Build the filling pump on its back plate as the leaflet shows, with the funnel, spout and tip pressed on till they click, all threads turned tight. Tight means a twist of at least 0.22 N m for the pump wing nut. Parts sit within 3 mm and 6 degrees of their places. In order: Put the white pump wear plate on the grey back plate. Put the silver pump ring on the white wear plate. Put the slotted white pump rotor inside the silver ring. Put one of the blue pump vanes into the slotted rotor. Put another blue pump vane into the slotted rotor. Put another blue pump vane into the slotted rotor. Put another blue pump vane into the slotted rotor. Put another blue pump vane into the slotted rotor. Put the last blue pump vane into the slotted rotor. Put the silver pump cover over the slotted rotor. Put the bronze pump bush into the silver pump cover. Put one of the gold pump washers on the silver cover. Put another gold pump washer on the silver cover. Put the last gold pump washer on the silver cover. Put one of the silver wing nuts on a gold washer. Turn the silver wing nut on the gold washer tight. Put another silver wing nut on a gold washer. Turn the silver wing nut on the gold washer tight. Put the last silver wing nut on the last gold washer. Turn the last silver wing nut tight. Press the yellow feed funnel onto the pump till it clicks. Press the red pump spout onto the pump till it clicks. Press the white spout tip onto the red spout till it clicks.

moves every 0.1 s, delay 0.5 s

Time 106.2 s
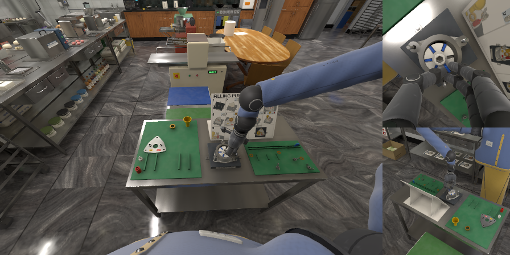C547 R554657356502599512562489578000t500490676i515513678m485507677e646520340

R499493499m500505500e502495496
R501486499500501500500t500493501
R509479501500506501500t500501500
R520476503500512501500t500504500
R534478505499523503500t500505500
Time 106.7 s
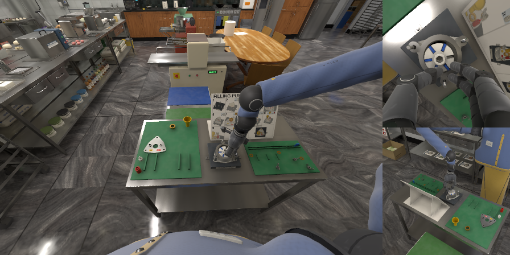C547 R554657356502599512562489578013t500481676i515517678m485515678e646520340

R544482508498534504500e544503453
R550486509498542505500e541506451
R550490510498546505500e538511452
R551493510498547504500e534516455
R550496509498546503500e528518460
